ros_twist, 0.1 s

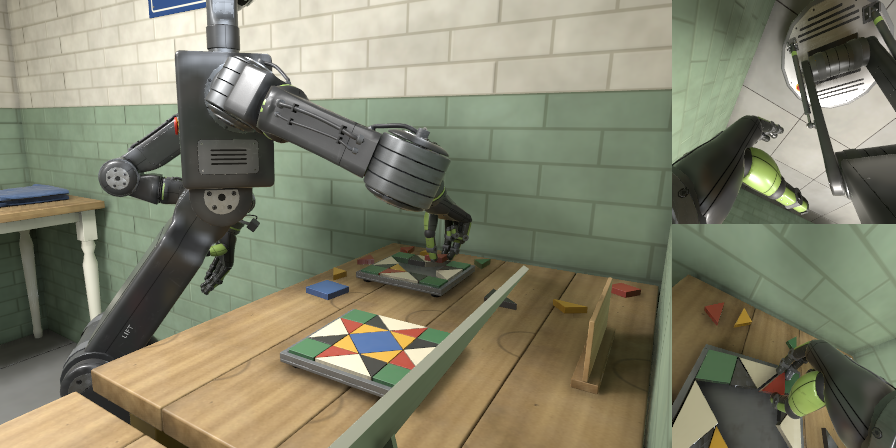R 445 -145 866, 0 0 -100, 93 37 0, 26, tips 15 25 125, 24 67 125, 6 66 126, -10 41 61, -21 40 55. L -63 193 755, -86 -22 -46, -39 -32 87, 96, tips 15 12 123, 21 -106 124, 4 -106 125, -13 -107 122, -28 -104 102. Base. Camera -24 -1025 1135, 25 94 -21, 97 -26 0

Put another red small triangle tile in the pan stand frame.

right_twist: {linear: {x: -0.001, y: 0.002, z: -0.021}, angular: {x: 0.00, y: 0.00, z: 0.00}}
right_gripper: {position: 0.012}
right_thumb: {thumb_x: 0.000, thumb_y: 0.000, thumb_z: 0.000}
right_index: {index_x: 0.000, index_y: 0.000, index_z: 0.000}
right_middle: {middle_x: 0.000, middle_y: 0.000, middle_z: 0.000}
right_ring: {ring_x: 0.000, ring_y: 0.000, ring_z: 0.000}
right_little: {little_x: 0.000, little_y: 0.000, little_z: 0.000}
left_twist: {linear: {x: 0.000, y: 0.000, z: 0.000}, angular: {x: 0.00, y: 0.00, z: 0.00}}
left_gripper: {position: 0.096}
left_thumb: {thumb_x: 0.000, thumb_y: 0.000, thumb_z: 0.000}
left_index: {index_x: 0.000, index_y: 0.000, index_z: 0.000}
left_middle: {middle_x: 0.000, middle_y: 0.000, middle_z: 0.000}
left_ring: {ring_x: 0.000, ring_y: 0.000, ring_z: 0.000}
left_little: {little_x: 0.000, little_y: 0.000, little_z: 0.000}
cmd_vel: {linear: {x: 0.000, y: 0.000}, angular: {z: 0.00}}
